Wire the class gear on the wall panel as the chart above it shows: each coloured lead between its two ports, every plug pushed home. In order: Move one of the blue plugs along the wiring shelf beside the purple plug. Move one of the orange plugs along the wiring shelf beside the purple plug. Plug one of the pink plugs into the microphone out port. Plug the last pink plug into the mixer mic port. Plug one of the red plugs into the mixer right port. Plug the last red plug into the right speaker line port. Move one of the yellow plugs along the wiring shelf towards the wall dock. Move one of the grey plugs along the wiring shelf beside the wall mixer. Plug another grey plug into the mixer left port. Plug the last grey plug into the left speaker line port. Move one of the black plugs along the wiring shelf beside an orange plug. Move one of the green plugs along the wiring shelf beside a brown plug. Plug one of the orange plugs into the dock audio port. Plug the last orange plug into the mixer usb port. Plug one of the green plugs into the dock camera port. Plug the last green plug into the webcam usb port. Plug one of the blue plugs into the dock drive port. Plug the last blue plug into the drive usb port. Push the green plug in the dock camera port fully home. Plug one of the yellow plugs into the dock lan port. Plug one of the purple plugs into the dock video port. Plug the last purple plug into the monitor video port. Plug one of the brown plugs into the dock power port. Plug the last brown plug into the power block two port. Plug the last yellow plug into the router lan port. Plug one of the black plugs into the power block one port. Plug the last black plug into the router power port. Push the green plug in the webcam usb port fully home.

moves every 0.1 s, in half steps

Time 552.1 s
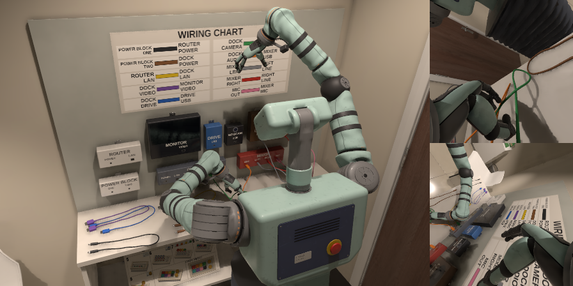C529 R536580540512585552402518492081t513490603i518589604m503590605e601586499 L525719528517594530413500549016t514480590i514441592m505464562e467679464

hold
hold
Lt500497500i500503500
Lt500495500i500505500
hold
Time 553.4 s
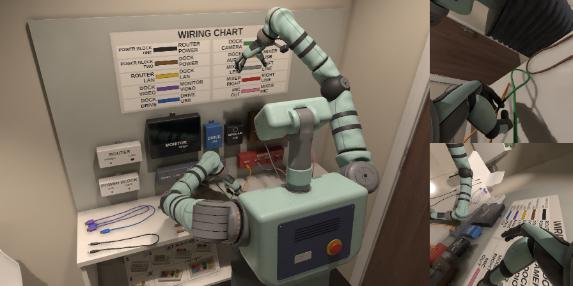C529 R536580540512585552402518492081t513490603i518589604m503590605e601586499 L525719528516594530413500549001t515472591i516454592m505464562e467679464

Lt500496500i501505499
Lt500496500i500505499
Lt500496500i500504499
Lt500495500i500503499
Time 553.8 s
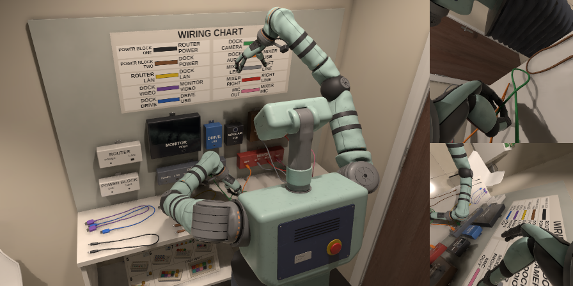C529 R536580540512585552402518492081t513490603i518589604m503590605e601586499 L525719528516594530413500549000t514468591i516459592m505464562e467679464

hold
Lt500495499
Lt500494499
hold
Lt501493499i501503498
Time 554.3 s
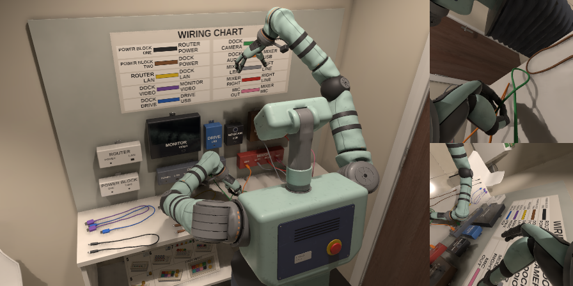C529 R536580540512585552402518492081t513490603i518589604m503590605e601586499 L525719528516594530413500549000t513465592i516457593m505464562e467679464

Lt501497498i500503498
Lt501498498i500501498
hold
Lt501496498i500502498m500500499
Lt501496497i501503498m500500498
Lm500500497
L496490498m500500497
L492478496t501495497i501506496
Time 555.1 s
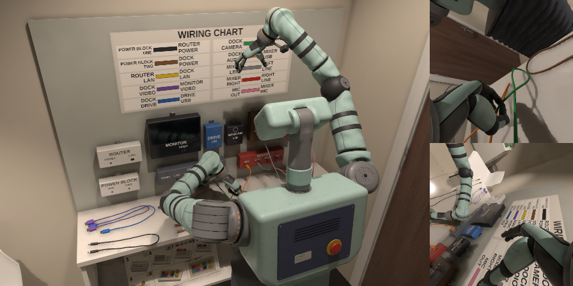C529 R536580540512585552402518492081t513490603i518589604m503590605e601586499 L525718528516594530413500549000t514465591i516457592m505463560e466679464

L488468494t502492496i502508495m500500497
L484460491i501509495
L483454492500498500500m500500497
L483452492500494500500
